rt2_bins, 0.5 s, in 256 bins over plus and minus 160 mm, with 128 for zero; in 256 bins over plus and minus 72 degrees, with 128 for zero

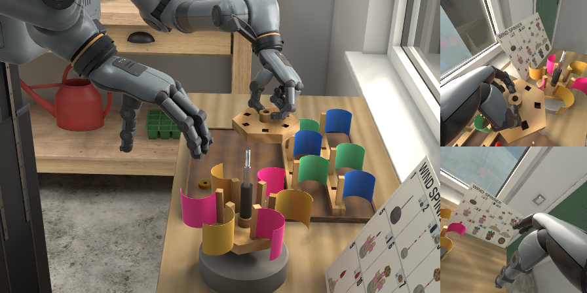R 466 -294 379, 22 1 -98, 97 6 22, 96, tips 17 -13 122, 29 106 123, 6 107 125, -18 107 121. L 490 134 236, -16 -40 -90, -96 26 6, 11, tips 16 -26 108, 25 -63 110, 6 -45 64, -14 -43 56. Base. Camera 828 -1047 812, -31 83 -47, 93 36 2

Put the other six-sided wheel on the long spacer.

0 128 128 128 128 128 128 0 128 128 128 128 128 128 128 128 128 128 128 128 168 62 166 128 128 128 255 128 128 128 128 128 128 128 128 128 128 128 128 128 128 128
